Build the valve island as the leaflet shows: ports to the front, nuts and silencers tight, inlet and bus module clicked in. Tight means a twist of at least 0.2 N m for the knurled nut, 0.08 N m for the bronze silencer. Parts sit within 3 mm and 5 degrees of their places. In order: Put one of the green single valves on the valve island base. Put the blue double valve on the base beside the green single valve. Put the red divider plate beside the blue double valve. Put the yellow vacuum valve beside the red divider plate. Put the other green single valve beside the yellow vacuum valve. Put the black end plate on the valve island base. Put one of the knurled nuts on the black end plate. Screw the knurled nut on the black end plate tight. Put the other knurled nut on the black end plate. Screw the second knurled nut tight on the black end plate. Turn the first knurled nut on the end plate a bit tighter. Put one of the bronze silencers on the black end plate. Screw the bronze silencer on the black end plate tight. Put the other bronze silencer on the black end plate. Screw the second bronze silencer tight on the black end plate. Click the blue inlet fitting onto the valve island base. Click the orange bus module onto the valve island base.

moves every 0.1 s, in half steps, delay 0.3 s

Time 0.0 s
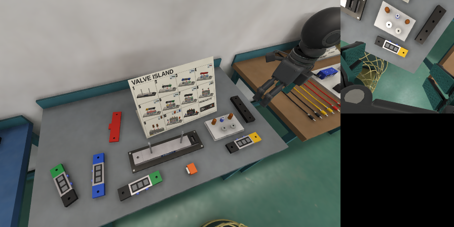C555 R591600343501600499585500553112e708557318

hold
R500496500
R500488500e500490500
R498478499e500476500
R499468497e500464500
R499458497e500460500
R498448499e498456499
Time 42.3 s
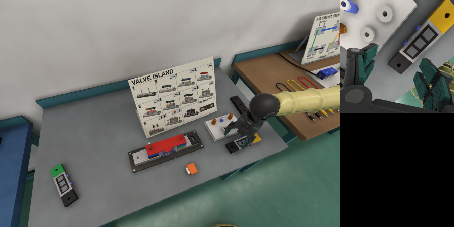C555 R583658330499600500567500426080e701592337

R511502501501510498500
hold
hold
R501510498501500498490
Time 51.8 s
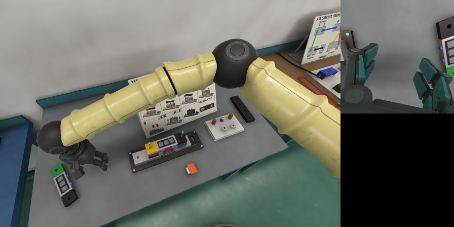C555 R426650293501600500401501487079e539557329

R396530464503448504500
R427534476503464504500
R459532487503478504500
R484518496
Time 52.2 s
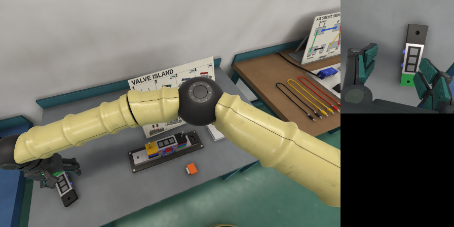C555 R401654284501600499417500445079e519568308

hold
hold
R501500503500500500500
hold
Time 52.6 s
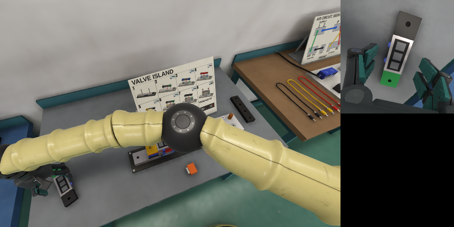C555 R393659281500600500425500434079e510576295

hold
R500516500
R500530500
R500542500
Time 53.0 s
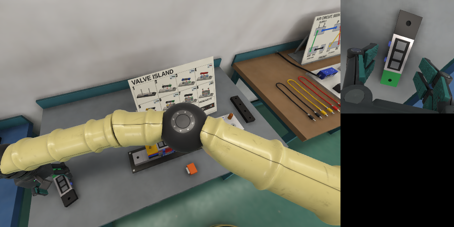C555 R393659281500600500425500433079e510576295

R499542502
R499540502
R500530500e500522496
R501516498e500516500
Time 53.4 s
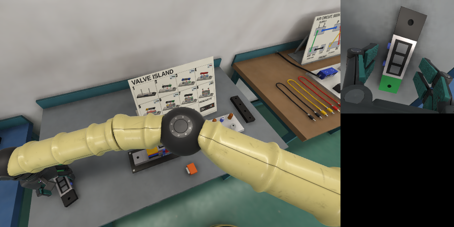C555 R393666281500600500425500434079e510579294

hold
hold
R500496500500500500460
R500500500500500500460
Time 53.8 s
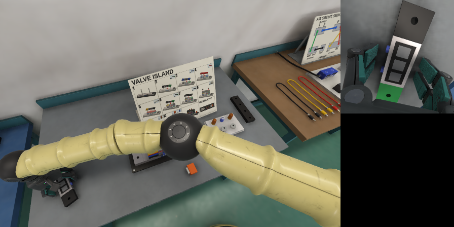C555 R393672281500600500425500434079e509583293

R500500500500500500460
R500500500500500500460
R500500500500500500490
R500500500500500500490
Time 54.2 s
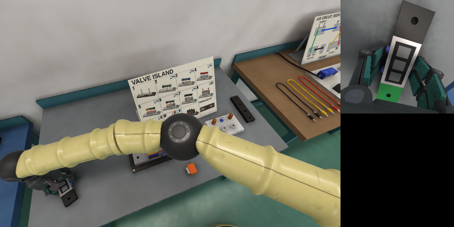C555 R393672282500600500425500434051e509583293

R500500500500500500490
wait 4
R506480501500504500500
R516458504500508500500
R541436513500520500500
R568424521500534500500e554434589
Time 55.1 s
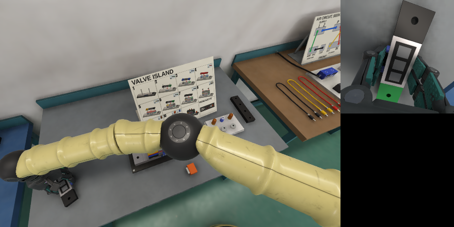C555 R393671282500600500425500434051e509583293

R587422529498544499500
R596430534498550499500
R602440535498552499500
R604444534496552498500e588442582
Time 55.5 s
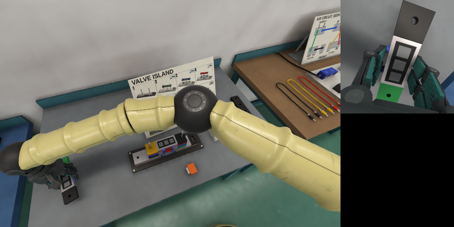C555 R404658285499600501414500449051e517572306

R605446537496554498500e589452575
R607450538497556496500e591452567
R608452536499556497500e595448560
R608456536499556497500e596452554
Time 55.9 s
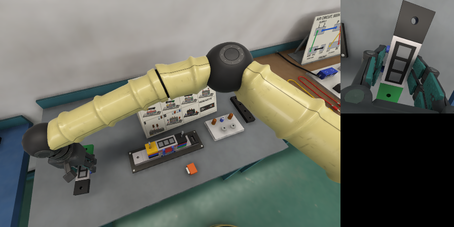C555 R426646293499600500401499486051e535557325

R609460538498556499500e599458552
R611466539498556499500e603466549
R612472540499558497500e608470545
R612478540499558497500e606478539
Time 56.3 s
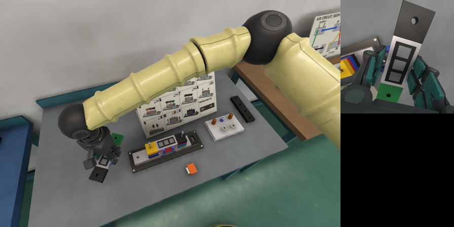C555 R449636301499600501404499528051e556546339

R612486540498560499500e610484537
R612494540498560499500e612492533
R610500541498556499500e606500528
R600504538499552497500e601504523
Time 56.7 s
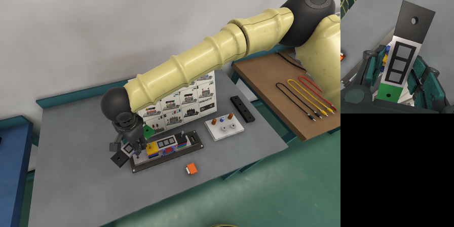C555 R473631310499600501425499566051e579540349

R573506528499540497500
R546508516499526497500
R521504507
R506500501500504500500
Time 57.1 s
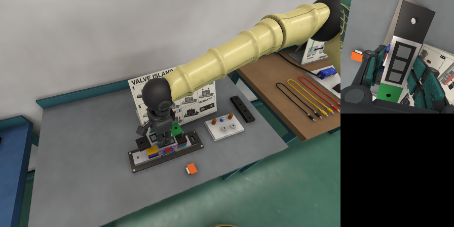C555 R496632318499600500457499590051e603539355

hold
hold
R499504497
R500510496
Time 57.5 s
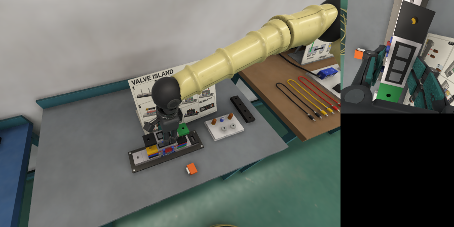C555 R500633320500600500464500593051e609540357

R502512496
R501510498
R500510500
R500508500
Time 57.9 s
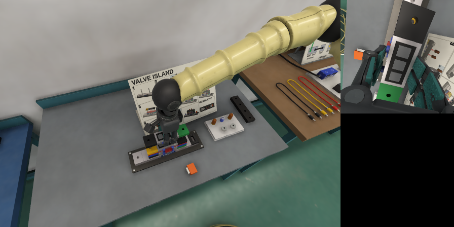C555 R500635319500600500464500593051e609540357

R500504500
hold
R499498497
hold
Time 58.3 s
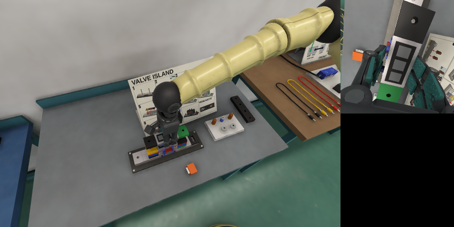C555 R500637320500600500464500593051e609541357

hold
hold
R500516500
R500534500e491520504
R498544499
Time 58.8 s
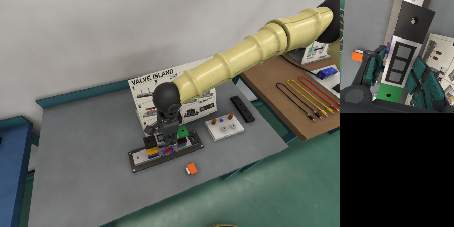C555 R500637319500600500464500593051e608541357

R500544500
R501532498
R499518497
R501508498
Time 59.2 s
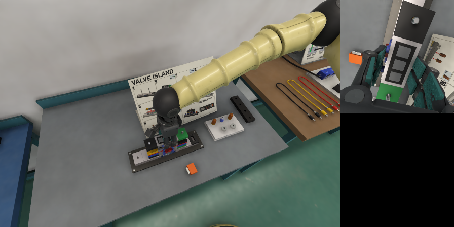C555 R500644320500600500464500593051e607544357

hold
hold
R500502500499500502522
hold
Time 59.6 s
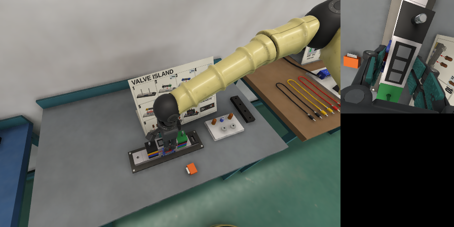C555 R500649319500600500464500593051e605546357

hold
R499500497
hold
hold
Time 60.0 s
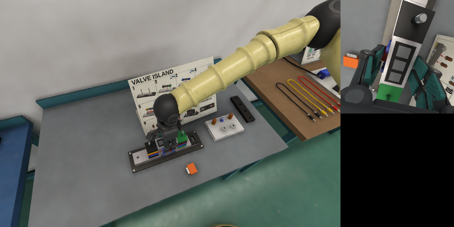C555 R500649320500600500464500593067e605546358

hold
hold
R505480503500498500500
R516460509500494500500e529494502
R547460526500480500500e569500508
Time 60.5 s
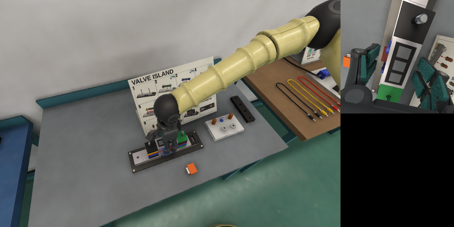C555 R500649319500600500464500593073e605546358

R578474545500468500500e603512511
R597494560501462498500e620528510
R602512564501458498500e624536506
R603520562501456498500e621544500
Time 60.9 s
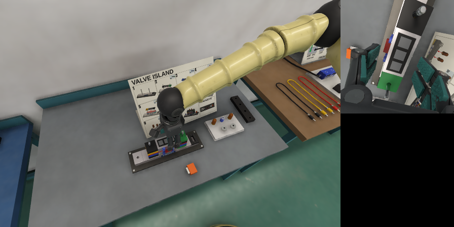C555 R505643322500600500457500590073e613545358

R603520562501456498500e626548493
R604520563503458499500e624552485
R604522563503458499500e623558478
R604520563501456498500
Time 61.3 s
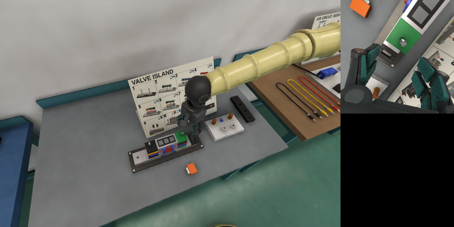C555 R526644336500600500432500573073e640553360

R603520562501456498500
R603520562501458498500
R604520563501458498500
R604522563504456497500
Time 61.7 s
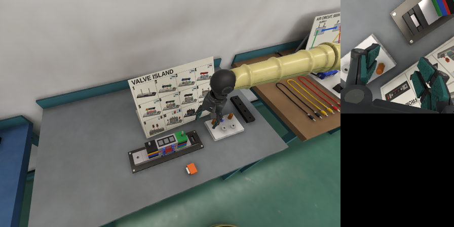C555 R549648349499600500412499547073e667566355

R604522563504456497500e586564446
R604520563501458498500
R604520563501458498500
R601520561503458499500
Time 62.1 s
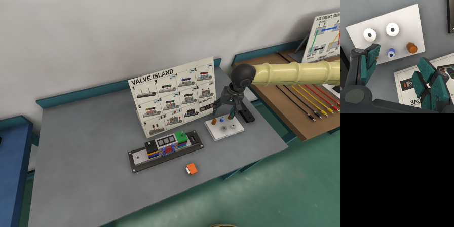C555 R572653363499600500401499517073e690582345

R592516557504462497500
R572512544502472496500
R547508530501480498500
R522502514
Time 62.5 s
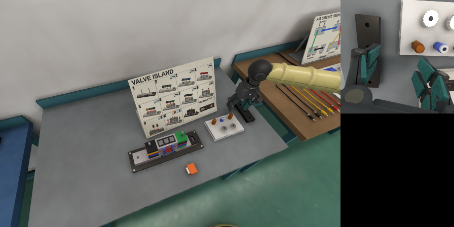C555 R594657377499600499401499484073e706594332

hold
hold
hold
hold
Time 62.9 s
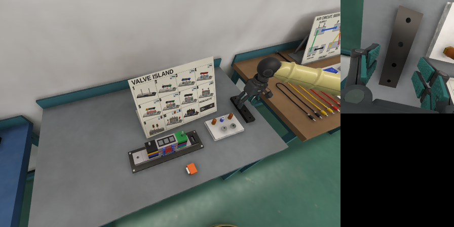C555 R606660384499600499405499469073e712598327

hold
R493498492
R491498491
R495498493
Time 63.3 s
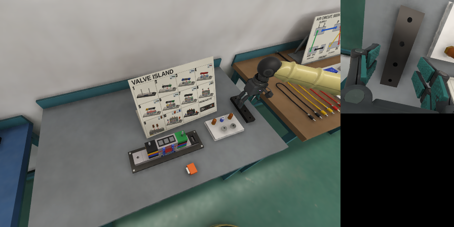C555 R606659384500600500405500469073e712597327

hold
hold
hold
R501516498
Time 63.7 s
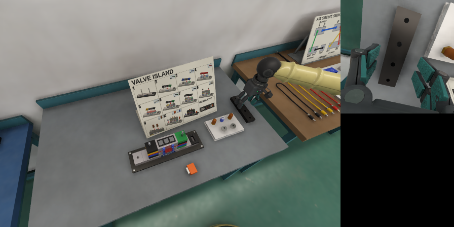C555 R605659383500600500405500469073e711597327

R503530499
R503538499
R503542499
R502538501
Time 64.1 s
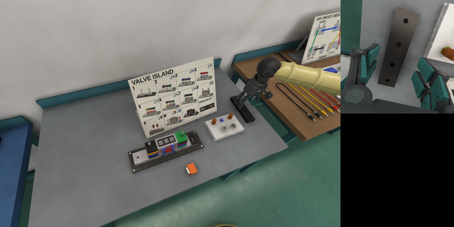C555 R605660383500600500405500469073e711597327

R502530501
R502518501
Re498508499
hold
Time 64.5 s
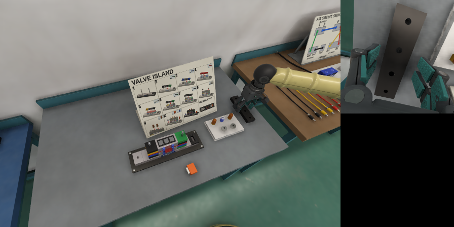C555 R605668382500600500405500469073e711597327

R500498500500500500460
R500498500500500500460
R498498499500500500460
R499500497500500500460
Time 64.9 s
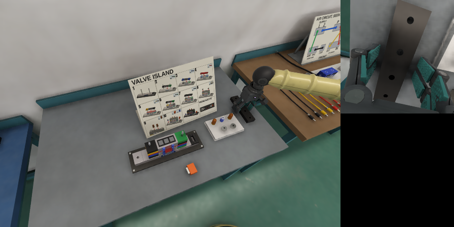C555 R605670383500600500405500469073e711597327

R499500497500500500490
R499500497500500500490
R497500496500500500490
hold
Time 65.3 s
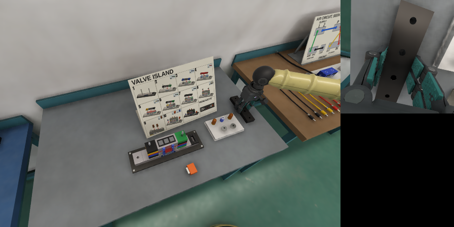C555 R605670383500600500405500469046e711597327

hold
R499500497
hold
hold
R494480494
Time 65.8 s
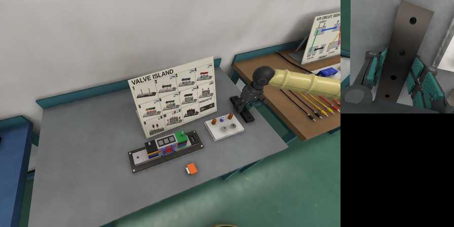C555 R605670383500600500405500469046e711597327

R486458488500504500500
R468434476500514500500
R448416458500522500500
R429414446500528500500
R418420437501532498500
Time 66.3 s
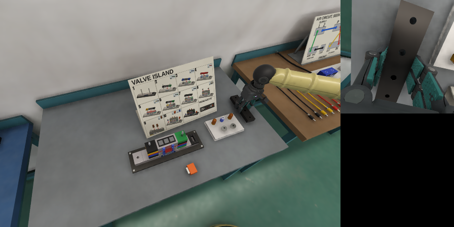C555 R604667382500600499404500471046e711597327

R412428432500534500500
R410432431500536500500
R407440429498538499500
R403446431498538499500
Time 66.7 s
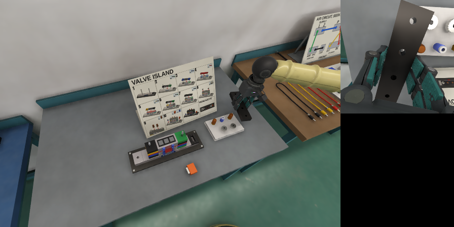C555 R591650373500600500400500491046e704592334

R399456434499538502500
R398462436499540502500
R397470438499542502500
R395476441499542502500
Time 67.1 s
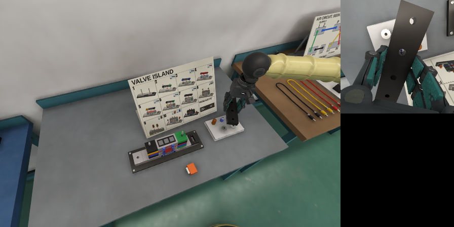C555 R572638359501600500402501519046e690579345

R395482446499542502500
R395488450499542502500
R396496453497542501500
R399500455496542503500
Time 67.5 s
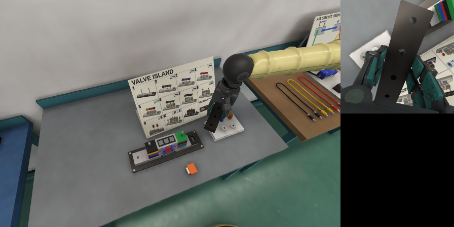C555 R550632345500600501412500548046e668563354

R397500455498542504500e383456507
R394498447499542502500e376462501
R394498445499540502500e376464494
R402500447501536503500e389470490
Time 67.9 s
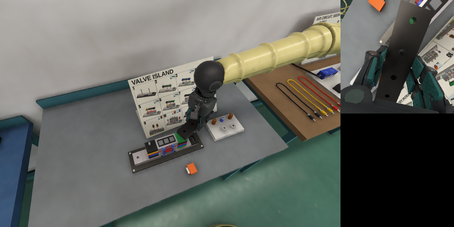C555 R527630333501600500432500573046e642549359

R428502461501528503500e417482489
R457506479499518502500e447492492
R480504491
R491498495
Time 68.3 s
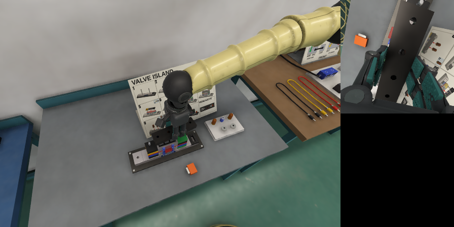C555 R505631323501600500456500590046e616542358

hold
hold
R501496498500502500500
hold
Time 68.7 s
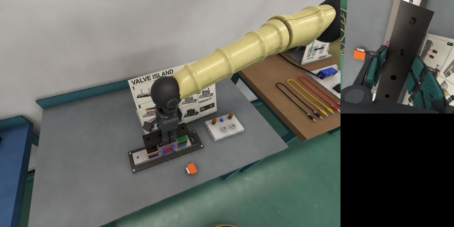C555 R499633320500600500464500593046e609541357

R501500498
R501504498
R502508496
R499508497
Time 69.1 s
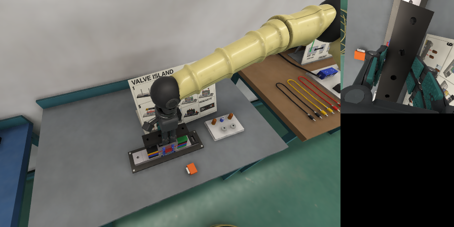C555 R499632320500600500464500593046e609541357

R499508497
R501508498
R501510498
hold
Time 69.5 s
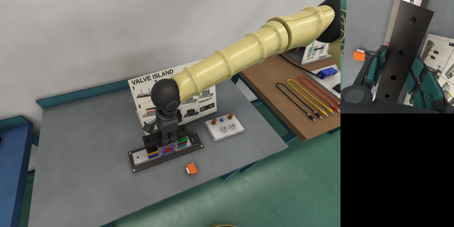C555 R499635319500600500464500593046e608541357

hold
R500496500498500504500
R501484498
R503482499
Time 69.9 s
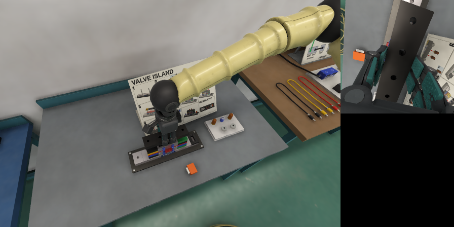C555 R499635319501600501464500593046e607541357

hold
hold
hold
R498496499
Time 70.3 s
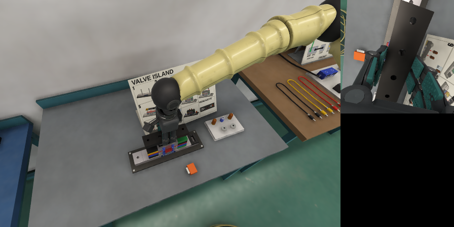C555 R499633320499600500464500593046e609540357

hold
R500496500
R504498502e505508503
hold
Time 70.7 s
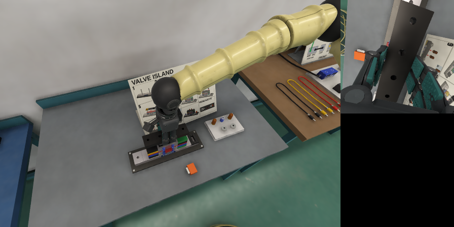C555 R499633320499600500464500593046e609540357

hold
hold
hold
R501500498
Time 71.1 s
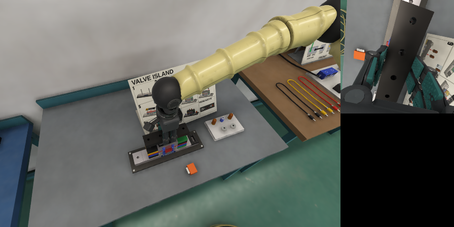C555 R500633320499600500464500593046e610541357

R500504500
R500506500
R499508497
R499508497
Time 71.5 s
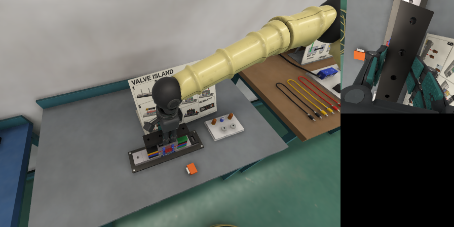C555 R500633320499600500464500593046e610541357

R501508498
hold
hold
hold
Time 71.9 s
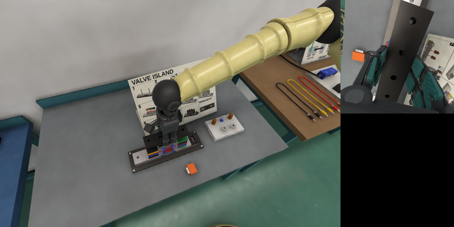C555 R499636320499600500464500593046e609542357

R498516499
R498536499
R500538500e489522503
R500524500e498514504
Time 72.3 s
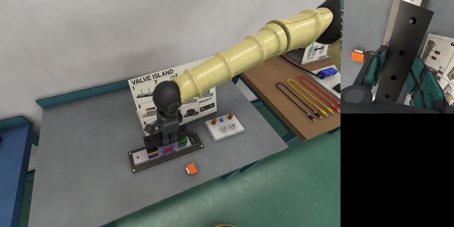C555 R500637320499600500464500593046e609542357

R500510500e497508501
Re502502501
hold
hold
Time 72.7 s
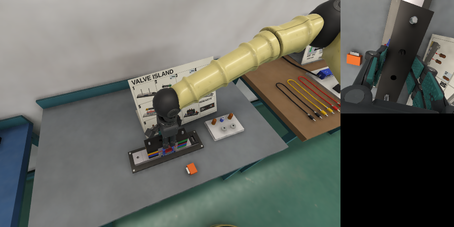C555 R500644320500600500464500593046e607545358

R501502498499498502522
hold
R500502500
hold
